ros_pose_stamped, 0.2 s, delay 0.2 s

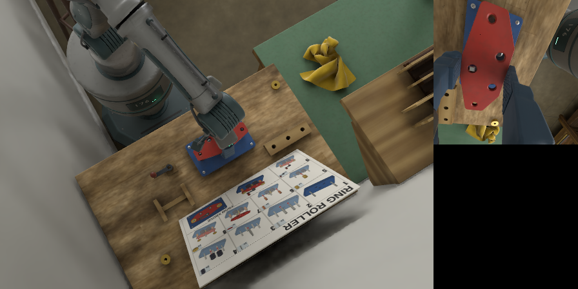R 454 126 111, -12 0 -99, -99 1 12, 65. Camera 633 26 1033, -15 9 -98, 52 85 0
pose: {position: {x: 0.4540, y: 0.1256, z: 0.1109}, orientation: {x: 0.704, y: -0.708, z: -0.041, w: 0.043}}
gripper: {position: 0.0649}

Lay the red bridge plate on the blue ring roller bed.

pose: {position: {x: 0.4546, y: 0.1256, z: 0.1009}, orientation: {x: 0.704, y: -0.708, z: -0.040, w: 0.043}}
gripper: {position: 0.0517}
